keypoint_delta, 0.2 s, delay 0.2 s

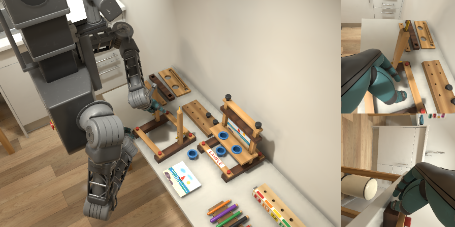R -257 1346 1091, 39 58 71, -88 0 48, 9, tips 15 35 124, 21 59 125, 4 59 126, -12 60 122. L -81 1144 1079, 67 74 6, 53 -42 -74, 12, tips 15 -27 125, 15 -67 125, 7 -43 74, -10 -40 66. Base. Camera 1366, -2 73 68, 100 3 0

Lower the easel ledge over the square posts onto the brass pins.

R501500500503500498495500503t499499500i500500500m500500500r500500500 L500500500503498496497502503t499505500i500493502m499499506r500500500 B500500500
